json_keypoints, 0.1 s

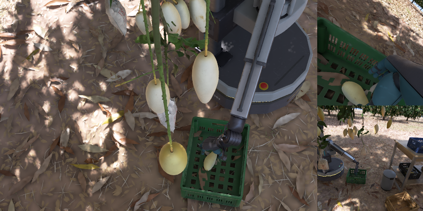R 225 -614 171, 15 1 -99, -91 -38 -14, 73, tips 15 4 121, 22 91 122, 4 91 123, -12 92 120, -28 91 103. Camera 673 -1220 2023, -40 29 -87, 70 71 -8
{"arm": {"points": [207.9, -615.2, 289.4, 267.6, -596.1, 177.1, 183.1, -631.8, 164.3], "thumb": [14.9, 3.6, 121.5], "index": [21.6, 91.1, 122.4], "middle": [4.3, 91.4, 122.8], "ring": [-12.4, 91.6, 119.6], "little": [-27.7, 91.3, 103.4]}}

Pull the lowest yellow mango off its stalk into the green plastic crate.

{"arm": {"points": [207.8, -615.6, 331.0, 267.5, -596.2, 218.7, 182.8, -631.9, 205.9], "thumb": [14.9, 3.4, 121.4], "index": [21.5, 91.2, 122.9], "middle": [4.4, 91.2, 122.8], "ring": [-12.4, 91.8, 119.6], "little": [-27.7, 91.3, 102.9]}}
